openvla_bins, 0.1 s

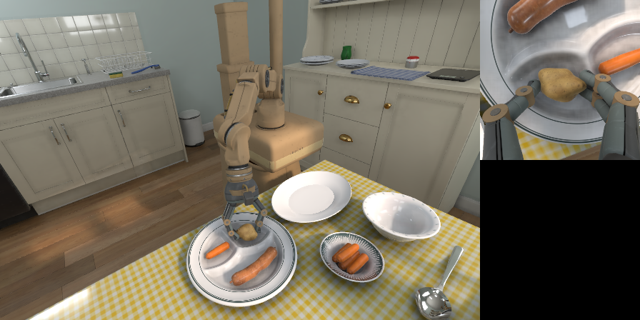R 15 166 566, 12 98 16, -97 15 -21, 40, tips 0 -27 122, 10 27 123, -10 27 123. Camera 458, -8 -86 -50

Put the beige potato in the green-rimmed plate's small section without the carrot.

129 128 128 128 128 128 59 128 128 128 128 128 128 128 128 128
